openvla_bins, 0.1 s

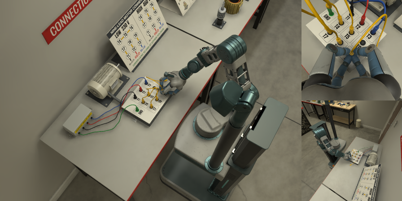R 74 -57 1686, -59 47 65, 42 -51 75, 8, tips 0 -18 155, 17 0 155, 0 9 155, -9 0 153. Base. Camera 1539, -5 -46 -89

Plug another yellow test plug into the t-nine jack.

128 128 128 128 128 128 0 128 128 128 128 128 128 128 128 128 128 128 128 128 128 128
